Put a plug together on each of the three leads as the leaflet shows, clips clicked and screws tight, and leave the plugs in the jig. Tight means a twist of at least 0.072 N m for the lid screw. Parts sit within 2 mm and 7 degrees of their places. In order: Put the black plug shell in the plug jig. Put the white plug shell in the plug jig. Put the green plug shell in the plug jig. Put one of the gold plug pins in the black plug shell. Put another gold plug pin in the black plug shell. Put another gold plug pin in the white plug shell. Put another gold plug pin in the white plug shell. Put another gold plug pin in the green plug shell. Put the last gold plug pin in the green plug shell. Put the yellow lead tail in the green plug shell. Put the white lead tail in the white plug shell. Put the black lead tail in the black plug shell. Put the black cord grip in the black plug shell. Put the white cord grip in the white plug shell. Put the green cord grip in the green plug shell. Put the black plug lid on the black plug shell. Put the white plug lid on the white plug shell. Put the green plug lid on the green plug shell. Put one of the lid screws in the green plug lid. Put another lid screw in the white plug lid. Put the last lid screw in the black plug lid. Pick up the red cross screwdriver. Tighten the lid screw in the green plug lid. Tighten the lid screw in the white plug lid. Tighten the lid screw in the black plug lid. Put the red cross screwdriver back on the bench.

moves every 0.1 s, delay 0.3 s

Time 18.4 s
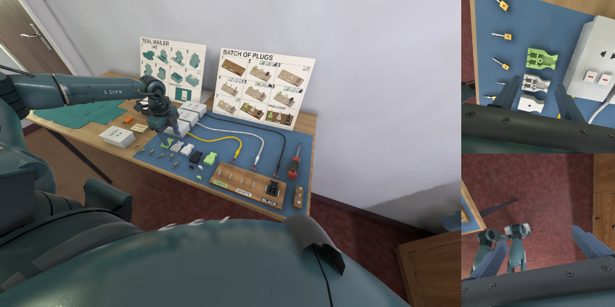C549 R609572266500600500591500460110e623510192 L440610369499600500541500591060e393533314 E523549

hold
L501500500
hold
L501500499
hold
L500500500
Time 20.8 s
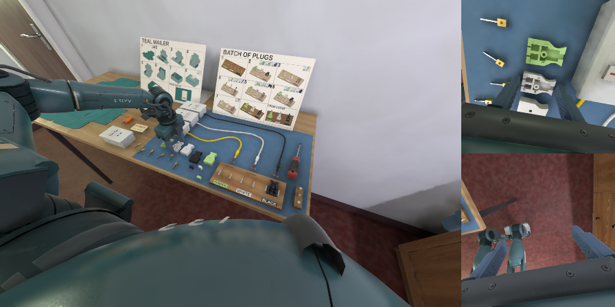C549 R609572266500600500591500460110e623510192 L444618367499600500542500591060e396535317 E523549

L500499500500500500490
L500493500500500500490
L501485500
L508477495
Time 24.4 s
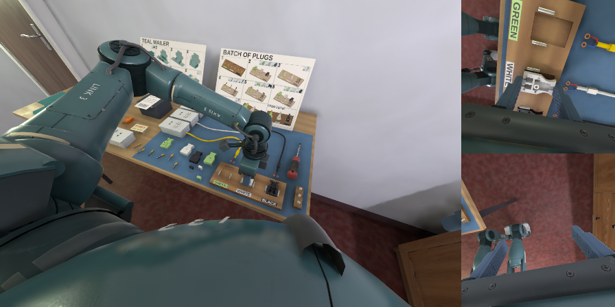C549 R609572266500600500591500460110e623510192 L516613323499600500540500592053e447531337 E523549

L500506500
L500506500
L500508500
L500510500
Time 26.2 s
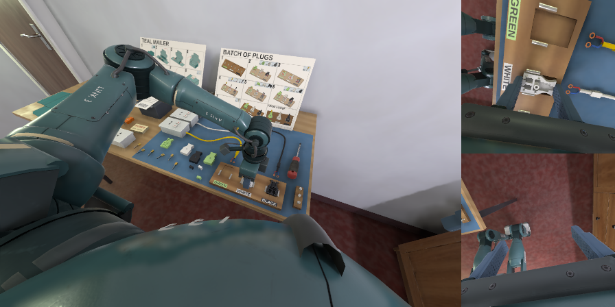C549 R609572266500600500591500460110e623510192 L516616323499600501540499592053e448533337 E523549

L500500500
L500493500
L498486501
L487486507
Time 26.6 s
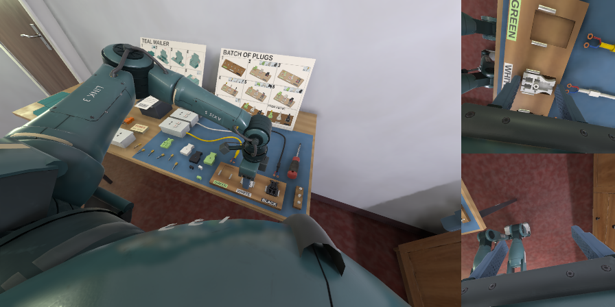C549 R610572266500600500591500460110e623510192 L516615323499600501540499592060e448532337 E523549

L474490515
L462495522
L454499525500499500500e454497491
L452500526e451496487
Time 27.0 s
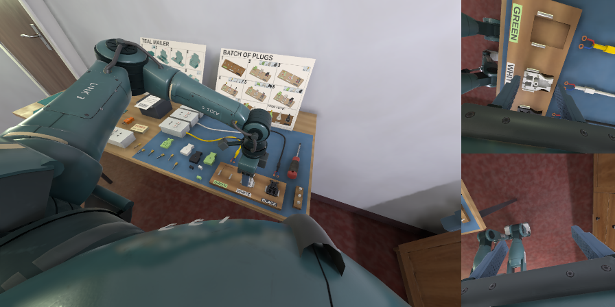C549 R609572266500600500591500460110e623510192 L514611324499600501540499592060e445530337 E523549

L451500527500499500500e452499484
L451500527e456502482
L451500528500499501500
L451501528
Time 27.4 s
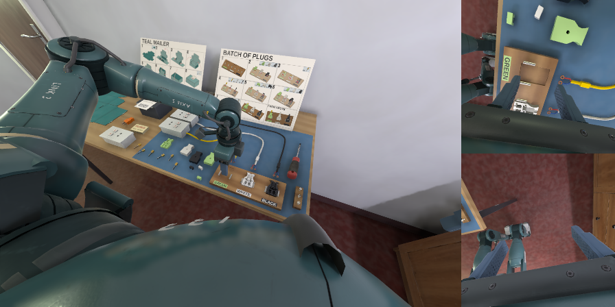C549 R609572266500600500591500460110e623510192 L496609335499600501539499592060e425529333 E523549

L451500528500499500500
L450500527
L452500526500499500500
L452500527e479502482
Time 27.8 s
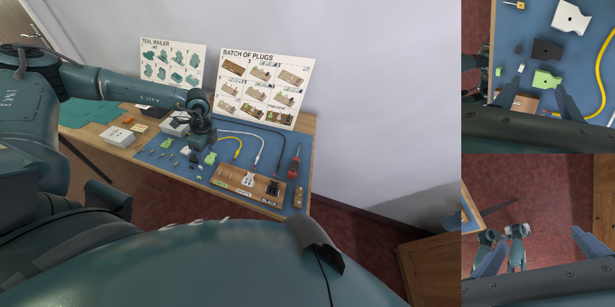C549 R609572266500600500591500460110e623510192 L475609346499600501538499592060e408530325 E523549

L451501528500499501500e484501485
L452501528e487502487
L453500526500499500500e489505489
L458499524501499500500e492501491
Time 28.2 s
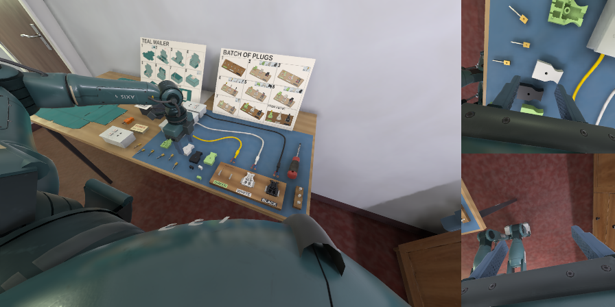C549 R610573266500600500591500460110e623510192 L455610358500600501537500593060e396533316 E523549

L464500519
L476502514
L486505508500499501500
L494504504
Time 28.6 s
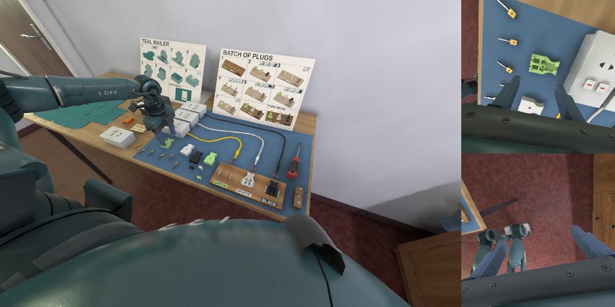C549 R610572266500600500591500460110e623510192 L435610370500600501536500593060e391534312 E523549

hold
hold
hold
hold
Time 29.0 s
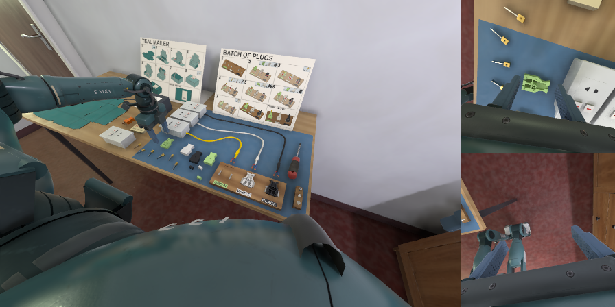C549 R609572266500600500591500460110e623510192 L428611374499600501535500594060e391534312 E523549

L504505498
L508510497
L509512496
L508510497
L504509498
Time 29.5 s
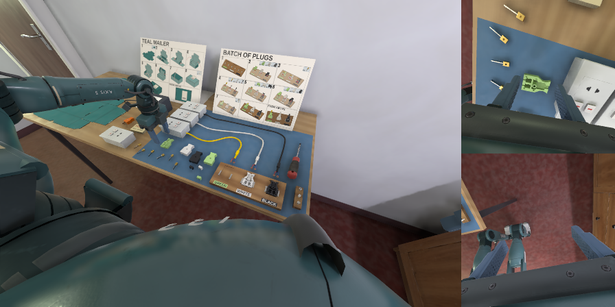C549 R609572266500600500591500460110e623510192 L429612373499600501535499594060e391534312 E523549

L502509499
L501508500
L500505500
L500503500
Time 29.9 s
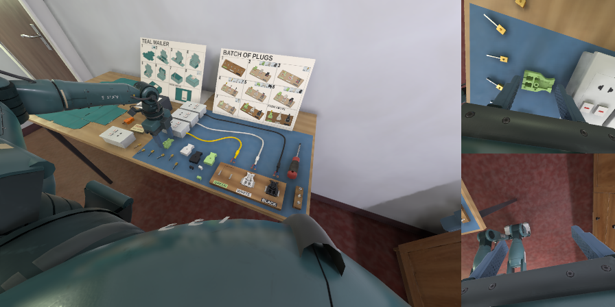C549 R609573266500600500591500460110e623510192 L432617372499600501535500594060e392535313 E523549

hold
hold
L500500500500500500460
L500500500500500500460
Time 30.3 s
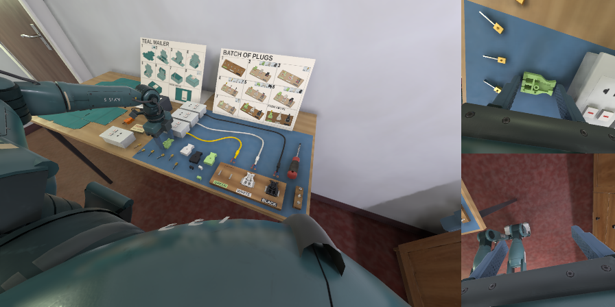C549 R609572266500600500591500460110e623510192 L432619372499600501535499594060e393535314 E523549

L500500500500500500460
L500500500500500500490
L500499500500501500490
L500493500500501499490
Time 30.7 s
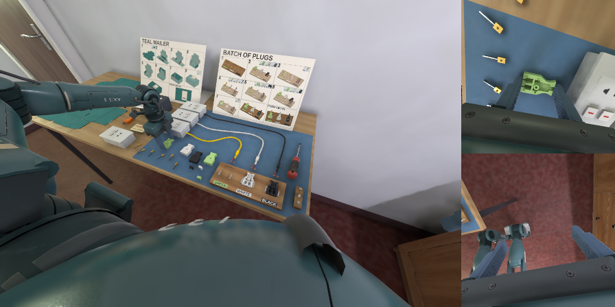C549 R609572266500600500591500460110e623510192 L432619372499600501535499594054e393535314 E523549

L501486500
L506479496
L513476492
L526482484
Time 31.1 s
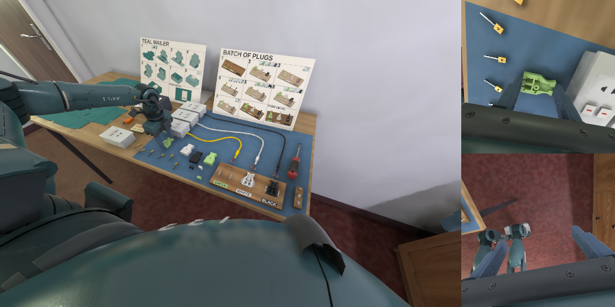C549 R609573266500600500591500460110e623510192 L432617372500600501536499593053e393535313 E523549

L537491478
L543498474499501501500e509493509
L545500473
L544500473500501500500
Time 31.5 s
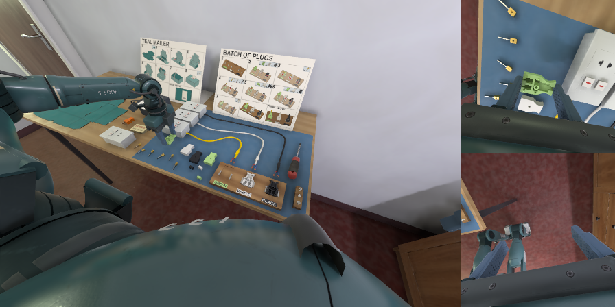C549 R609572266500600500591500460110e623510193 L440609367500600501536499593053e391534312 E523549

L544500473500501499500
L544500473500501499500
L544500473
L544500473500501500500e529493520
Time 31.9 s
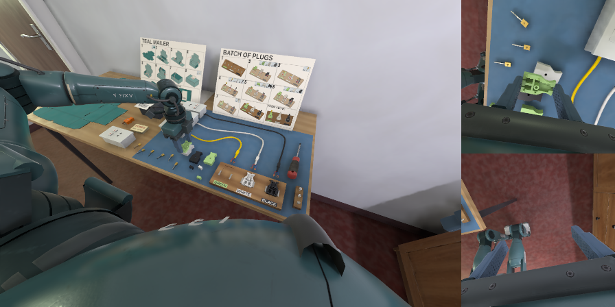C549 R609572266500600499591500460110e623510192 L458608355499600501537499593053e396531317 E523549

L544500473499502500500e531493520
L544500473e533494519
L542501474500501499500
L537502478500501499500
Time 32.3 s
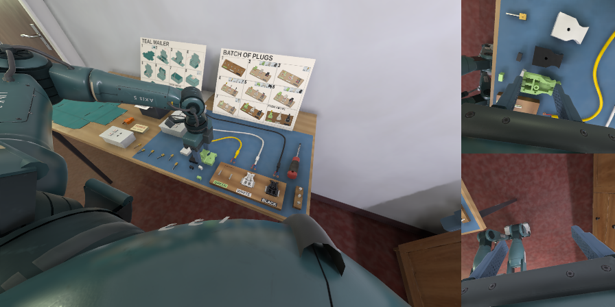C549 R610572266500600500591500460110e623510192 L477608344499600501538499592053e406530324 E523549

L529505482
L517509490
L507511496
L501508499
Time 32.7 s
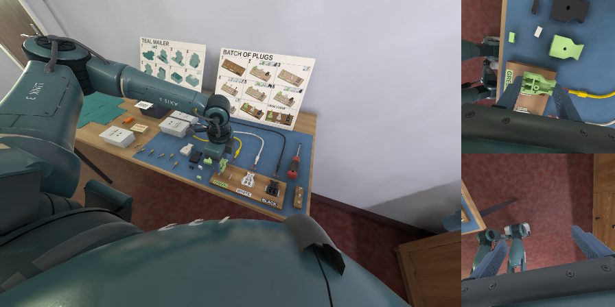C549 R609572266500600500591500460110e623509192 L493609333499600501540499592053e421528332 E523549

hold
hold
hold
L500502501
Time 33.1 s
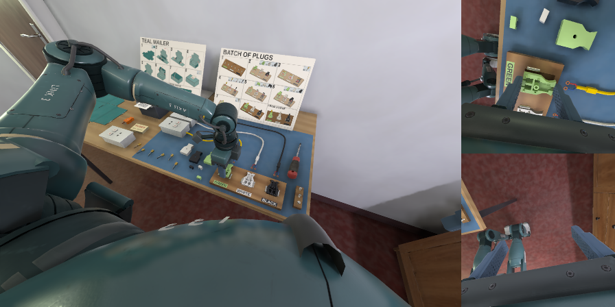C549 R609572266500600500591500460110e623509192 L496612331500600501540500592053e426530334 E523549

L500505501501500501500
L500507500
L499506500
L499505500
L500506500
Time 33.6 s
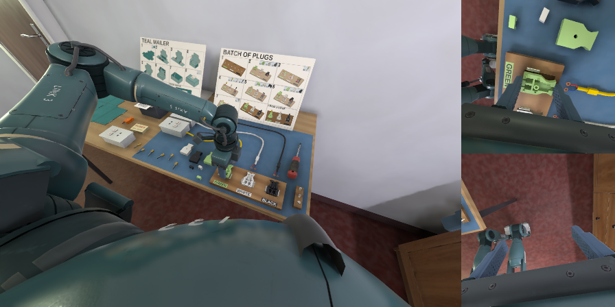C549 R609572266500600500591500460110e623510192 L496614331499600501540499592053e427531334 E523549

L500506500
L500508500
L499510500
L500512500
